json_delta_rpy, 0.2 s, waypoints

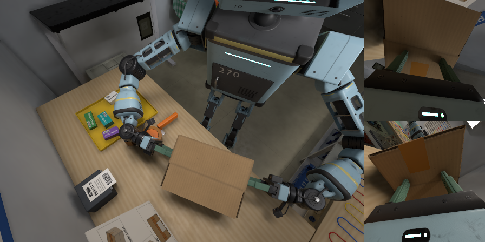R 516 -121 156, -1 100 -2, 42 2 91, 81. L 482 170 157, 15 -99 -5, 41 2 91, 81. Base. Camera 702 12 782, -47 -23 -85, -45 89 0

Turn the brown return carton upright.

{"right": {"position": {"x": -4.6, "y": 9.6, "z": -10.3}, "rotation": {"roll": 1.5, "pitch": -20.0, "yaw": 6.3}}, "left": {"position": {"x": 2.4, "y": -7.0, "z": -6.5}, "rotation": {"roll": 0.6, "pitch": -20.1, "yaw": -6.7}}, "base": {"forward": -0.1, "left": 0.2, "turn_left": 0.0}}
